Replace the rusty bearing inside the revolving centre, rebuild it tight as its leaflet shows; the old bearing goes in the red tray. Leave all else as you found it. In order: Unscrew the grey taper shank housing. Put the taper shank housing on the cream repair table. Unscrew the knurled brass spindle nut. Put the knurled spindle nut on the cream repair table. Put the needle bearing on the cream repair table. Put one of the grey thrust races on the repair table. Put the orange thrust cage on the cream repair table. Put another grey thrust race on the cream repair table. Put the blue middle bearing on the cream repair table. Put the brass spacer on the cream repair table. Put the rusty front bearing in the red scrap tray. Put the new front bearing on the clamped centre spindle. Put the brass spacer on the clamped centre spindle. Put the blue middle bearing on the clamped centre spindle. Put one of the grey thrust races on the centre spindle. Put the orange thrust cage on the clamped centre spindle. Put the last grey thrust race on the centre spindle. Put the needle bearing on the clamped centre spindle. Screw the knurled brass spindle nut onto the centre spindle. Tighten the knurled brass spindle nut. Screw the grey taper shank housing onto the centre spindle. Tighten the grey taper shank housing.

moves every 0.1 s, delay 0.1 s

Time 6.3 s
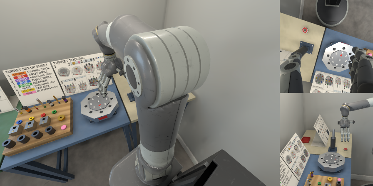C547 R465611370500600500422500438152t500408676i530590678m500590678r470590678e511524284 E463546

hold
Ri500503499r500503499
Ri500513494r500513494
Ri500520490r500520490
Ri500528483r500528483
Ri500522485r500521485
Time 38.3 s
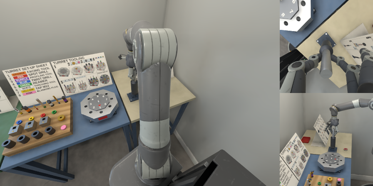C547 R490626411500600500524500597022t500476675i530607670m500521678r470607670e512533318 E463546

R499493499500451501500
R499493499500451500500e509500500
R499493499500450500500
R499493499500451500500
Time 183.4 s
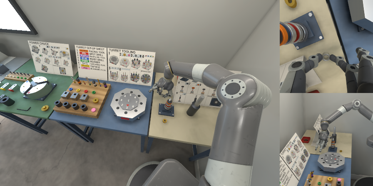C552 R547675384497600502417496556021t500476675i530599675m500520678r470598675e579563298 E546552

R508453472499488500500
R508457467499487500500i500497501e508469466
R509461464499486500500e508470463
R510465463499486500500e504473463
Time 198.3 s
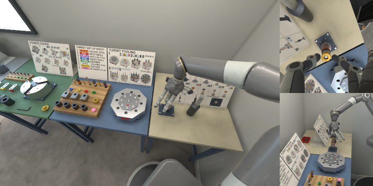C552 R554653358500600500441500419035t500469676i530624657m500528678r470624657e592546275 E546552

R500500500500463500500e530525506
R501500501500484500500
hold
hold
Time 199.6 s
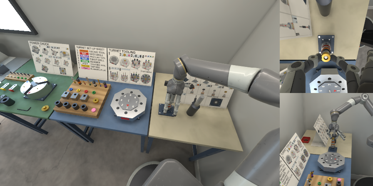C552 R554654358500600500480500402023t500474675i530621660m500521678r470621660e602554277 E546552

R500499500500521500500t500532485i500492506m500453472r500492506
R500499500500540500500i500492506r500492506e485487497
R500499500500548500500i500492505r500492505
R500499500500550500500i500492505r500492505
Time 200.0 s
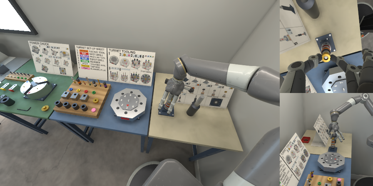C552 R554654358500600500435500424022t500475675i530611668m500520677r470611668e598550276 E546552

R500499500500550500500i500492505r500492505
R500499500500550500500i500492505r500492505
R500499499500550500500i500492505r500492505
R500499499500549500500
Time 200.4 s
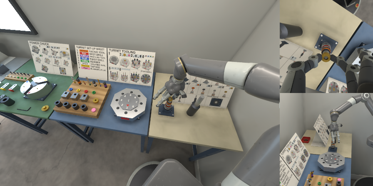C552 R554654358500600500402500481022t500475675i530602673m500520677r470602673e593547275 E546552

R500499499500550500500
R500499499500552500500
R500499499500552499500
R500499499500552499500e488494499
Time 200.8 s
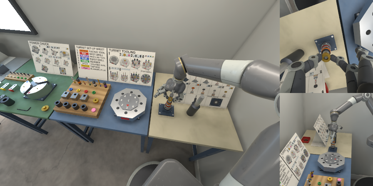C552 R554654358500600500417500556022t500475675i530598675m500520677r470598675e587544274 E546552

R500499499500552500500
R500499499500552501500
R500499499500552500500
R500499499500552500500
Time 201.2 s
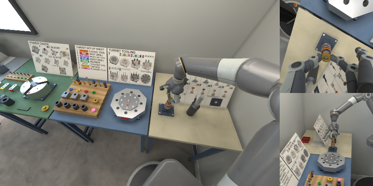C552 R554654358500600500482500598022t500475675i530598675m500520677r470598675e582541274 E546552

R500499499500552500500
R500499499500552500500
R500499499499552500500
R500499499499552500500e490497500
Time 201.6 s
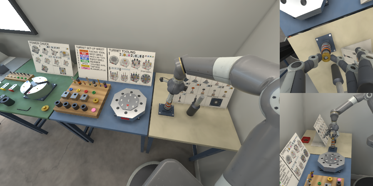C552 R554654358500600500558500581022t500475675i530598675m500520677r470598675e575538273 E546552

R500499499500552500500
R500499499500552500500
R500499499500553500500
R500499499500553500500
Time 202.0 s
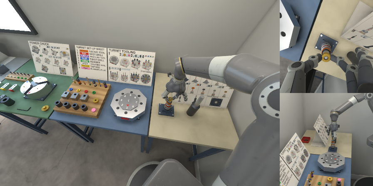C552 R555654358500600500599500515022t500475675i530598675m500520677r470598675e570537273 E546552

R499499499500552500500
R500499499500552500500
R500499500500552500500e492499499
R500499500500552500500
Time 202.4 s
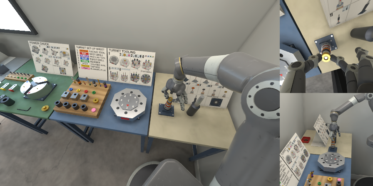C552 R554654358500600500573500431022t500475675i530598675m500520677r470598675e564536273 E546552

R500499500500552500500
R500499500500552500500
R500499500500538500500
R500499500500517500500
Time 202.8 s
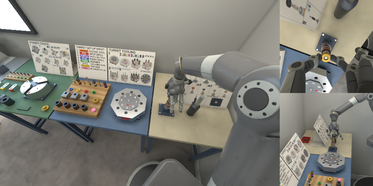C552 R554654358500600500514500401022t500475675i530598675m500520677r470598675e560535273 E546552

hold
hold
hold
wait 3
R500498500t500523491m500465483
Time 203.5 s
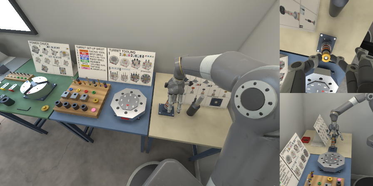C552 R554654358500600499506499400022t500475675i530598675m500520678r470598675e559535273 E546552

R500497500t500507498m500489497
Rt500499500m500501500
R500498500501496500500t500498500m500502500
R501499500501477500500t500497499m500502499
R501499499500458500500t500497499m500502499
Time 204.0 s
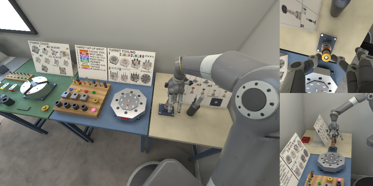C552 R554653358500600500514500401027t500473675i530598675m500524678r470598676e559535272 E546552

R501500499500449500500t500497500
R500500500500447500500e514502500
R500500500500447500500t500500501i500511494m500503500r500511494
R500500500500448500500i500516491r500518488
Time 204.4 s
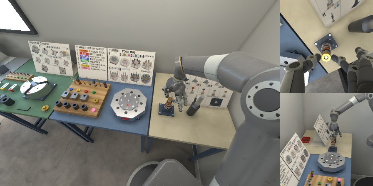C552 R554653358500600500579500439032t500470675i530598675m500525678r470598675e564535272 E546552

R500500500500448500500t500500501i500515491r500518488
R500500500500448500500i500511492r500515488
R500500500500448500500i500507494r500510492
R500500500500447500500i500506495r500507494
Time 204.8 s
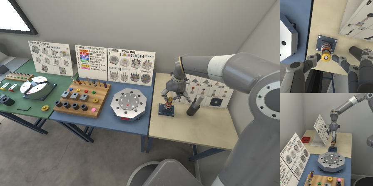C552 R554653358500600500597500524034t500470676i530615665m500528678r470620660e569537273 E546552

R500500500500447500500i500506495e516504501
R500500500500448500500i500505496
R500500500500448500500i500505496r500501499
R499500500499448500500i500505496
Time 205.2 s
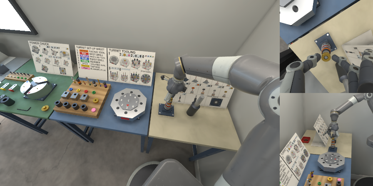C552 R554653358500600501549499587034t500470676i530618663m500528678r470624657e575538273 E546552

R500500500499448500500i500505496
R501500500500447501500i500505496
R500500499500448501500e516506501
R500500499500448500500
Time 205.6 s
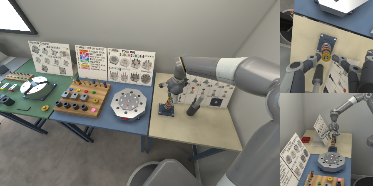C552 R554653358500600500481500598034t500470676i530623658m500528678r470624657e580540273 E546552

R500500500500448500500i500502498
R500500500500448500500
R500500500500449500500e514508502
R500500500500450500500
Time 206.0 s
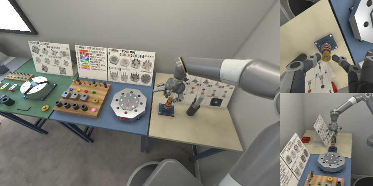C552 R554653358500600500411500546034t500470676i530623659m500528678r470624657e588544274 E546552

R500500500500450500500
R500500499500450500500
R500500499500450500500e513508501
R500500500500450500500
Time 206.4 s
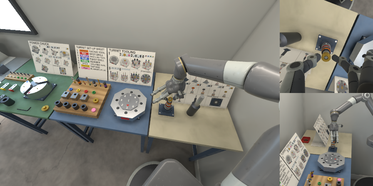C552 R554653358500600500404500471034t500470676i530623659m500528678r470624657e593547275 E546552

R500500500500451500500
R500500500500451500500
R501500500501450500500e514510502
R500500499500450500500e526522504
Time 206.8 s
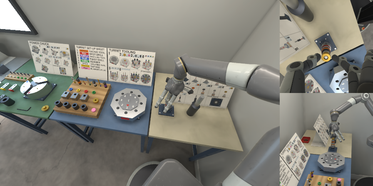C552 R554653358500600500443500418034t500470676i530623659m500528678r470624657e597549276 E546552

R500500499500462500500e526525506
R501500501500482500500
R500500500
hold
